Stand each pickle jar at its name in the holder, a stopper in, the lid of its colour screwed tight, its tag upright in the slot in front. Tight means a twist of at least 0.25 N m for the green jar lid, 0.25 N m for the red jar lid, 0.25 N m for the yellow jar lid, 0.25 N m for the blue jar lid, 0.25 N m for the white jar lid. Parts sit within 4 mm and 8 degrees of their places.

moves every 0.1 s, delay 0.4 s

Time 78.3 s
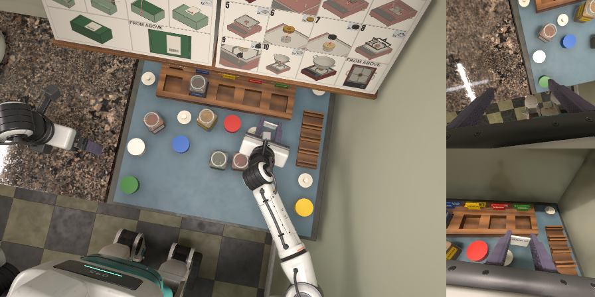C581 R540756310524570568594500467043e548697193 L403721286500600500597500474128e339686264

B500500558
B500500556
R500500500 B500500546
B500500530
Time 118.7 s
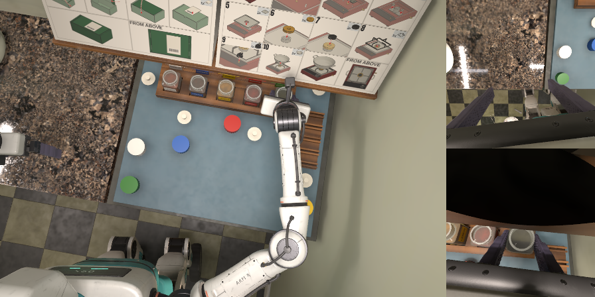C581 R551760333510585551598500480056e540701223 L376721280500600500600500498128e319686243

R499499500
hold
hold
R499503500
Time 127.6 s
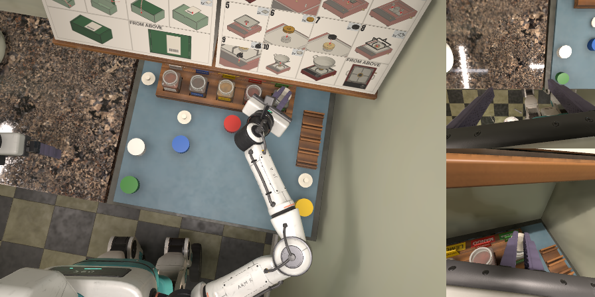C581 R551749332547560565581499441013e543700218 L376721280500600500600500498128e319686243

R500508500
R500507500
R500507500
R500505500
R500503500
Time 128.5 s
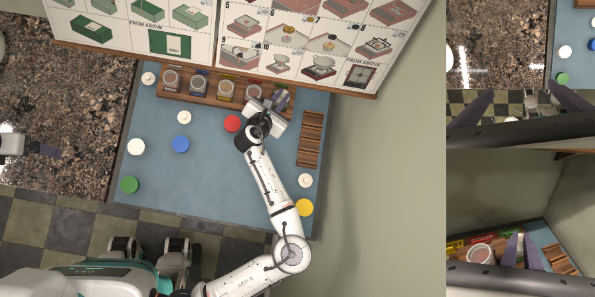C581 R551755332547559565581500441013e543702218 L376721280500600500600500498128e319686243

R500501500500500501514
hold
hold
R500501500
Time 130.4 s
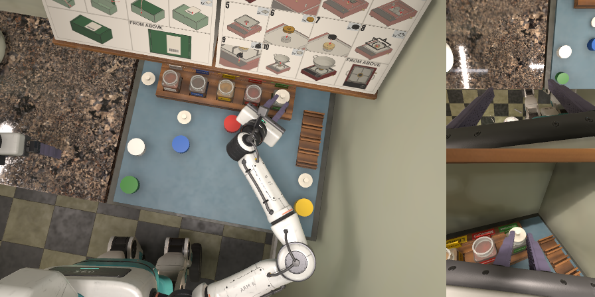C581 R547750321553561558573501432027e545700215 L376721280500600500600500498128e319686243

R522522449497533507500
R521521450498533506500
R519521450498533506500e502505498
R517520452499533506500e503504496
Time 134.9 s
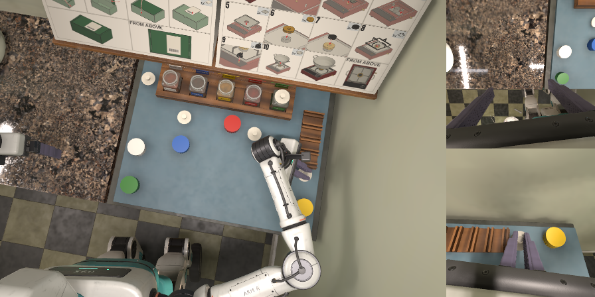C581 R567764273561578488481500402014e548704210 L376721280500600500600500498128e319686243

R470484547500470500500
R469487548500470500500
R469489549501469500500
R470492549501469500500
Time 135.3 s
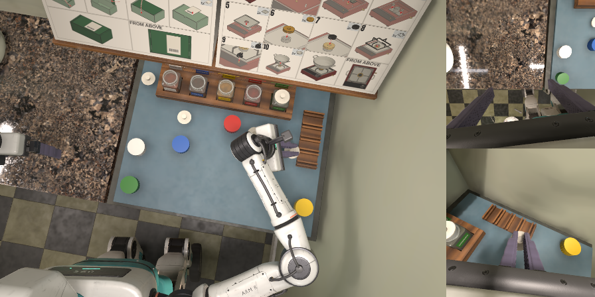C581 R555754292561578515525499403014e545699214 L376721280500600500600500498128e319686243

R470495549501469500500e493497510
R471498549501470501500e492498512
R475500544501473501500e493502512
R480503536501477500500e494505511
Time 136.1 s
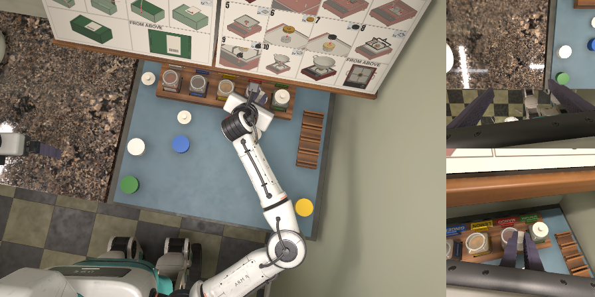C581 R530749333527578556591499458014e538698224 L376721280500600500600500498128e319686243

hold
hold
R501504499
R501508498
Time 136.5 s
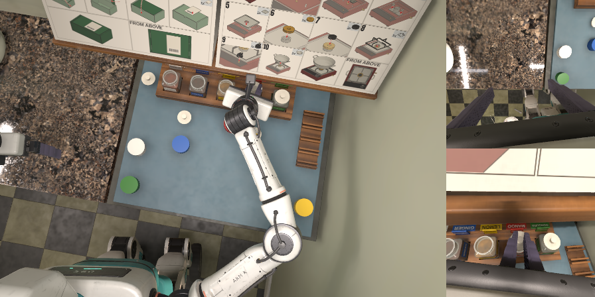C581 R528750337523578559593500464014e537698226 L376721280500600500600500498128e319686243

R501509499
R501508500
R500507500
R500507500
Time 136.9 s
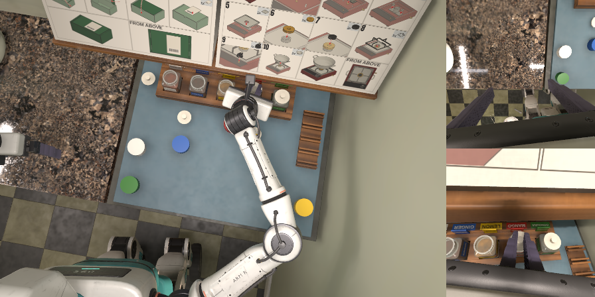C581 R528752337523578559593500464014e537699226 L376721280500600500600500498128e319686243

R500506500
R500504500
hold
hold
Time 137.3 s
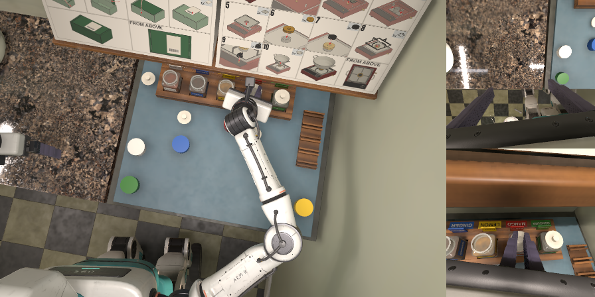C581 R528755337523578559593500464014e537700226 L376721280500600500600500498128e319686243

hold
R500501500500500500515
R500501500500500500514
hold
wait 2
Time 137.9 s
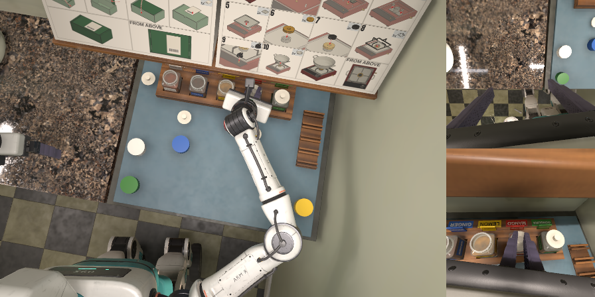C581 R528755337523578559593500464014e537700226 L376721280500600500600500498128e319686243

hold
hold
hold
R500498498
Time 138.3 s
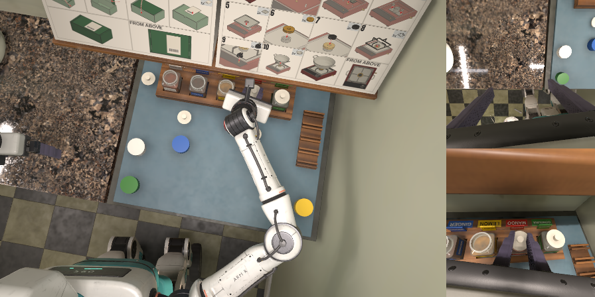C581 R528756337523578559593500464028e537701226 L376721280500600500600500498128e319686243

R499494496
R497489492
R495486487500501500500
R496487480500506500500
R497492473500512500500e504491490
R499505465500521500500
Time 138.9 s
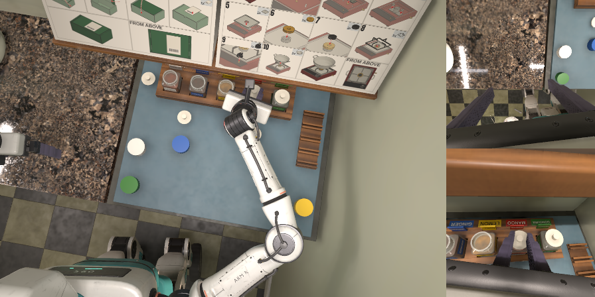C581 R527753335523578559593500464028e538700225 L376721280500600500600500498128e319686243

R500519459499528500500
R501530460499531500500
R500535464499531500500
R499534471499527500500e488504518
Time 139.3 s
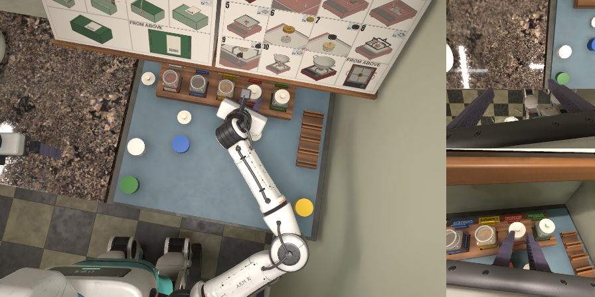C581 R526750323533577554585500448028e540697221 L376721280500600500600500498128e319686243

R499530479499521500500e489505516
R499522487500515500500e491506513
R500514492500509500500e494504508
hold
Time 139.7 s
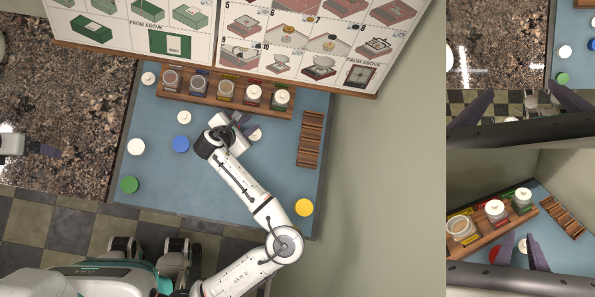C581 R526764307553578534554500416028e537699226 L376721280500600500600500498128e319686243

R499501499499501501500
R499500500
R500501500500500500500
hold
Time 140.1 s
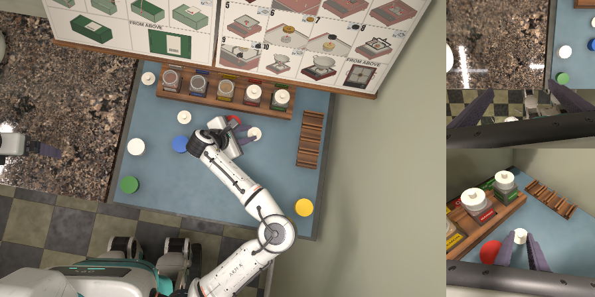C581 R526771303558577526541500409028e534701230 L376721280500600500600500498128e319687243

R500500500
R500500500
R502503501
R504507502
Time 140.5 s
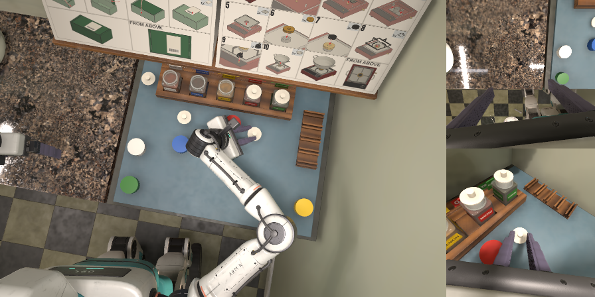C581 R526771303558578525541500409028e534701230 L376721280500600500600500498128e319686243

R507511503
R509512504
R509512504
R508511504
R506508502
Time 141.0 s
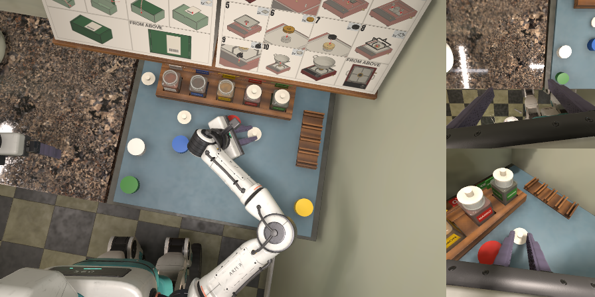C581 R527774304558578525540500409028e534702230 L376721280500600500600500498128e319686243

R503504501
hold
hold
hold
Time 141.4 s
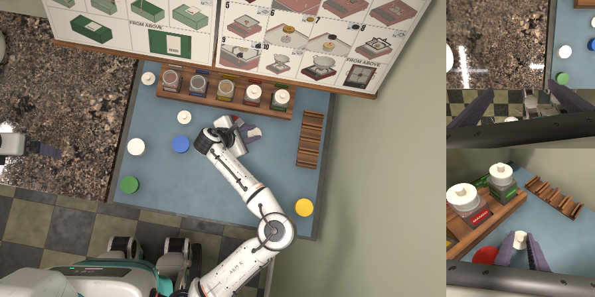C581 R531778306558578525540500409028e535704230 L376721280500600500600500498128e319686243

R500500500500500500472
hold
hold
hold
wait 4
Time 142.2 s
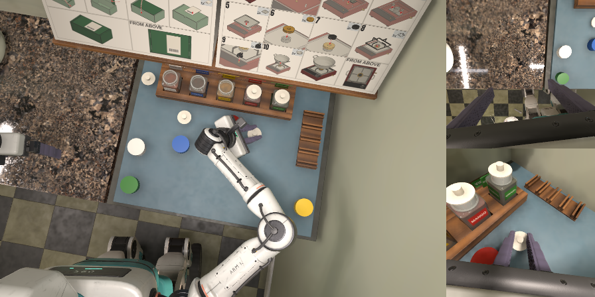C581 R531779306558578525541500409014e535705230 L376721280500600500600500498128e319686243

R500497500
R499492500500499500500
R496481501500495500500
R490471503500490500500e505486490
R481462509500483500500
R473458515500477500500
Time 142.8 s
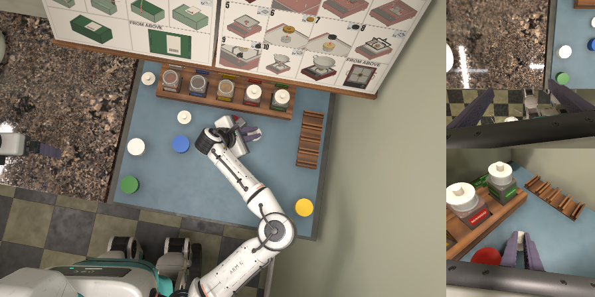C581 R531778306558578525541500409014e535704230 L376721280500600500600500498128e319687243

R468460525500474500500
R468465533500472500500
R469474542500472500500e491491507
R473482548500475500500e487494513
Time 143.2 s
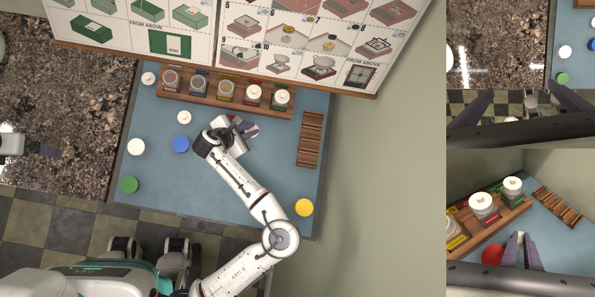C581 R525764308551578537558500419014e537698226 L376721280500600500600500498128e319686243

R479491548500481500500e484500518
R486500542501487500500e483503519
R492504530501493500500
R497504517
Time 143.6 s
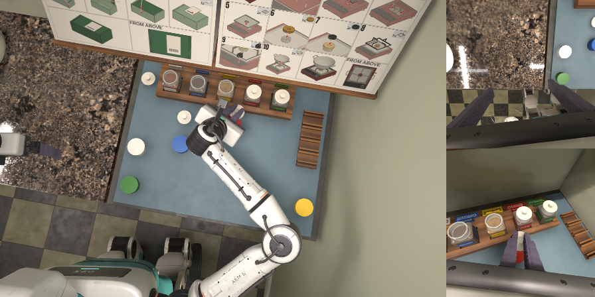C581 R511750324532578553586499449014e533694229 L376721280500600500600500498128e319686243

R499503507
R500501502
hold
hold
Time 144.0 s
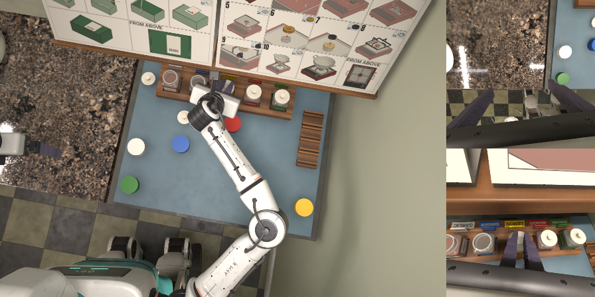C581 R505749340523578558593499464014e527696236 L376722280500600500600500498128e319686243

R501504500
R501508499
R500509499
R500508500
R500507500
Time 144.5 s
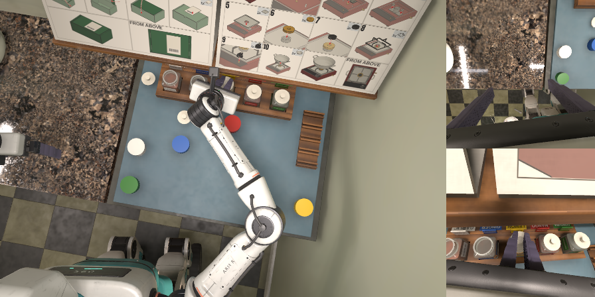C581 R505750341523578558593500464014e526696236 L376721280500600500600500498128e319686243

R500507500
R500506500
R500504500
hold
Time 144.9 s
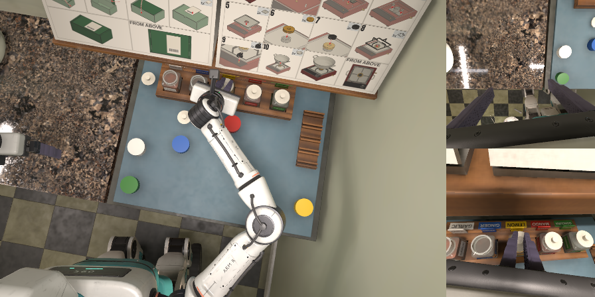C581 R505754341523578558593499464014e527697236 L376721280500600500600500498128e319686243

hold
R500502500500500500515
R500502500500500500514
hold
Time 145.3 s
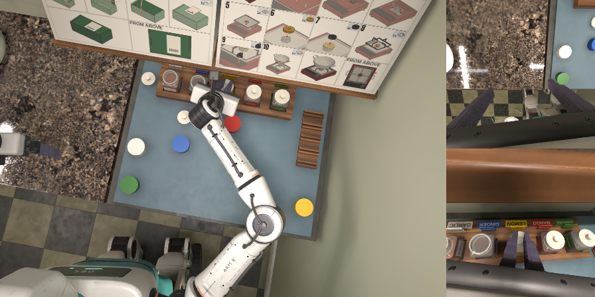C581 R505756341523578559593499464014e527698236 L376721280500600500600500498128e319686243

hold
hold
hold
hold
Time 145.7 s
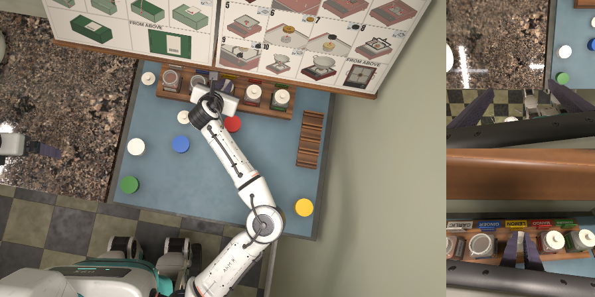C581 R505756341523578559593499464024e527698236 L376721280500600500600500498128e319686243

hold
R500497498
R499494495
R496488492
R493484487500499500500
R485486481500494500500e510491487
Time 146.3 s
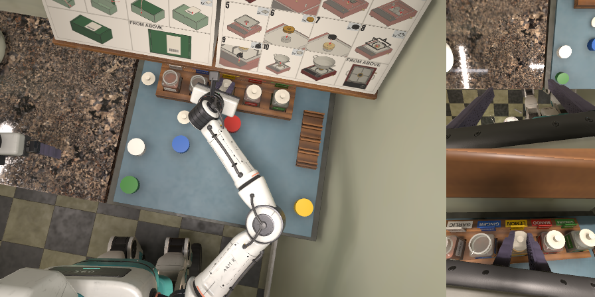C581 R505755340523578558593499464028e527698236 L376721280500600500600500498128e319686243

R476494475500487500500e515495483
R467507472500481500500e517503483
R459520472499477501500e516509485
R457529474499477501500e511512491
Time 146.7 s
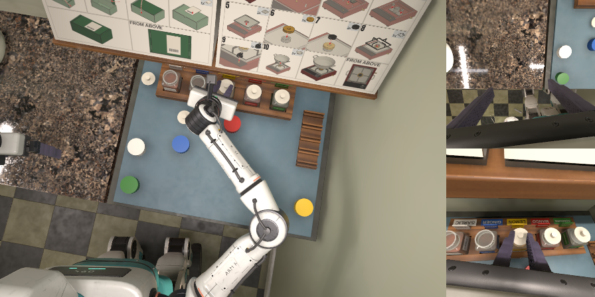C581 R502750335521578560595500468028e530695232 L376721280500600500600500498128e319686243

R458534477499478500500e507513496
R463533481499481500500e504513500
R469529485500485501500e501510502
R478521490500490501500e499506503
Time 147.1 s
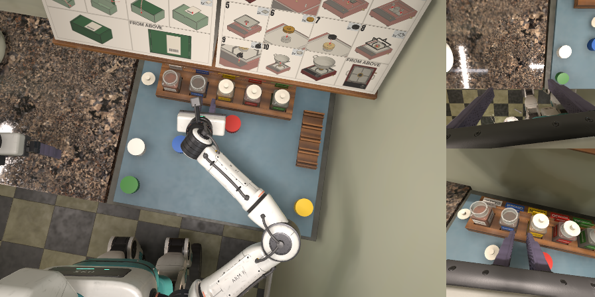C581 R485757323501578563600500499028e537698226 L376721280500600500600500498128e319687243

R487513494500494500500e500506502
hold
R499502500
hold
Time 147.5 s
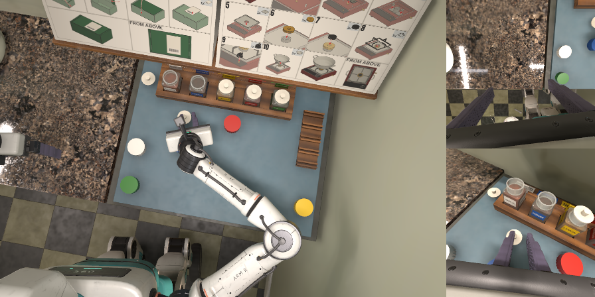C581 R471770316486578561597500523028e537703227 L376721280500600500600500498128e319686243

R500500500
R500500500
R500503502499500501500
R499507505
R498510508
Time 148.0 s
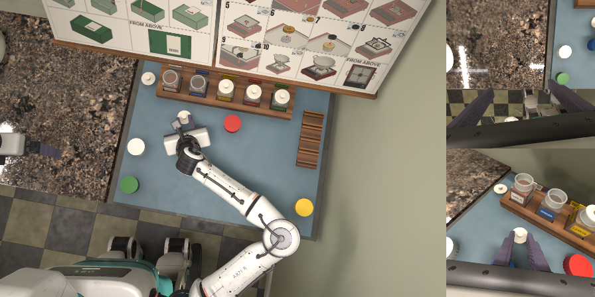C581 R470771315485578561597500524028e537704227 L376721280500600500600500498128e319686243

R497512509
R498512509
R498511508
R498508506
hold
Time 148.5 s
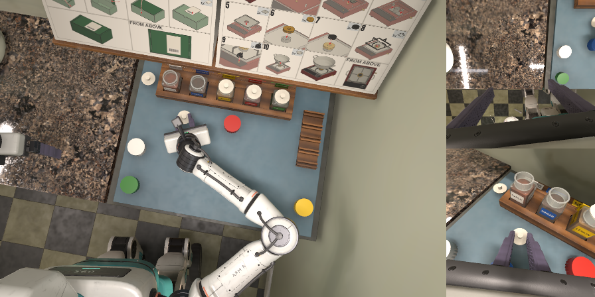C581 R470774318484578560597501524028e535705230 L376721280500600500600500498128e319686243

R500501501
hold
hold
hold
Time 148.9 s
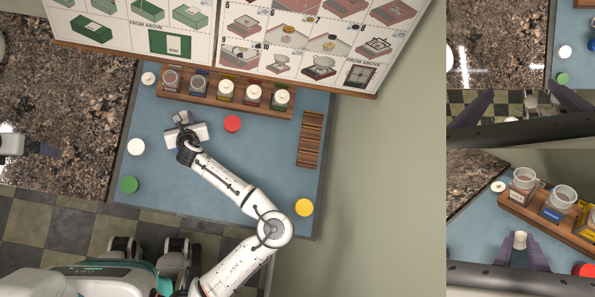C581 R469778321484578560597501524028e534707232 L376721280500600500600500498128e319686243

R500500500500500500472
hold
hold
hold
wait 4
